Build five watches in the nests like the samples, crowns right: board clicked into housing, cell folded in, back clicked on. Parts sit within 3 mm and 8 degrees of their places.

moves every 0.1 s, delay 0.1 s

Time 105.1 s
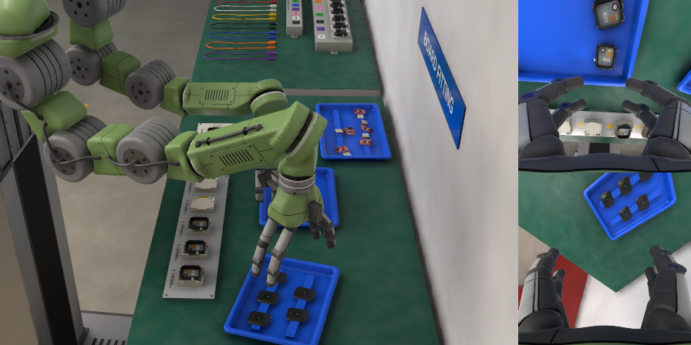C533 R509704496500600500573500568126t518426647i518574647m482574647r482426647e444669528 L497748607500600500502500400054t518535636i518464636m482465635r482535635e428693640

L503505503500502500500t500498497i500503496m500503496r500497496
L508511507500504500500t500491495i500509495m500509496r500491496
L513516510499506500500t500489495i500512495m500512496r500489496
L515519511499506499500i500511498m500511498r500490498
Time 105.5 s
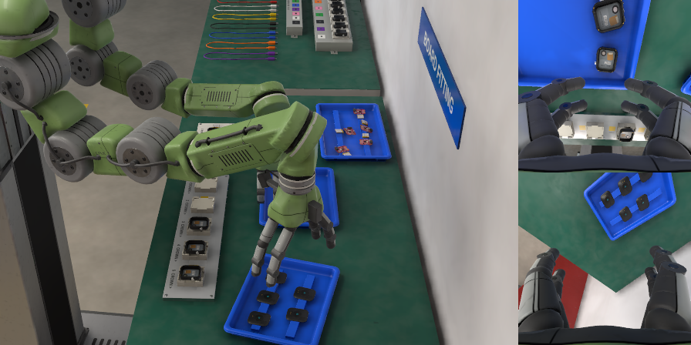C533 R509704496500600500573500568126t518426647i518574647m482574647r482426647e444669528 L499751608500600501499501400048t518532633i518468633m482468632r482532632e429693640

L512515509500505499500t500496499i500510499m500510499r500489499
L507508506500503499500t500497500i500507500m500505500r500495500
L502503503t500494500i500505500m500505500r500495500
Lt500497500i500505500m500504500r500496500
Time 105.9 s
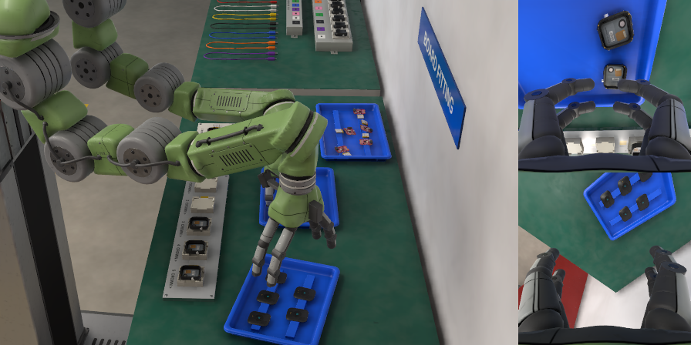C533 R510704496500600500573500568126t518426647i518574647m482574647r482426647e444669528 L504757612500600500492500400027t518523630i518480630m482480631r482520630e432695641

Lt500497500m500504500
Lt500497500i500502500
Lt500496500
Lt500500499i500502499m500502499r500498499
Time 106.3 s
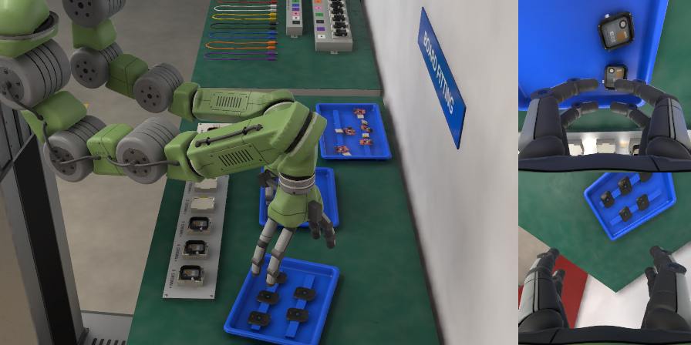C533 R509704496500600500573500568126t518426647i518574647m482574647r482426647e444669528 L504758612500600500492500400018t518519630i518485630m482484631r482516630e432695641

Lt500498499i500506498m500506498r500494498
Lt500499500i500501500m500501500r500499500
L499500501t500497500i500503499m500503499r500497499
L499505500t500499501i500497501m500497501r500503501
